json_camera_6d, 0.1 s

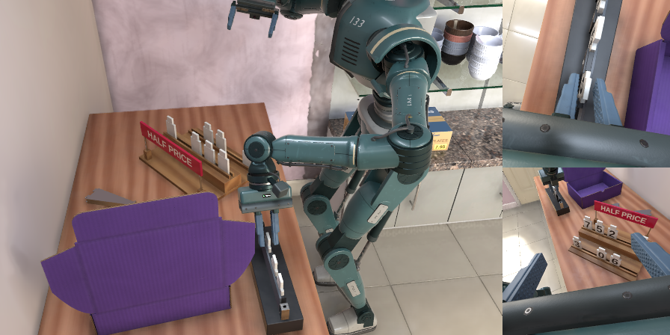R -3 -404 1490, -20 88 -43, -98 -20 3, 110. L 37 159 1132, 8 97 21, -98 11 -14, 20. Base. Camera 925, 0 -79 -61
{"right": {"position": [-0.003, -0.404, 1.490], "rotation": [0.060, -0.432, -0.900, -0.979, -0.202, 0.032], "gripper": 0.110}, "left": {"position": [0.037, 0.159, 1.132], "rotation": [0.165, 0.193, -0.967, -0.983, 0.114, -0.144], "gripper": 0.020}, "base": [0.000, 0.000, 0.000]}

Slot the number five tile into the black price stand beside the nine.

{"right": {"position": [-0.003, -0.404, 1.490], "rotation": [0.060, -0.432, -0.900, -0.979, -0.202, 0.032], "gripper": 0.110}, "left": {"position": [0.037, 0.154, 1.128], "rotation": [0.164, 0.194, -0.967, -0.983, 0.114, -0.144], "gripper": 0.020}, "base": [0.000, 0.000, 0.000]}
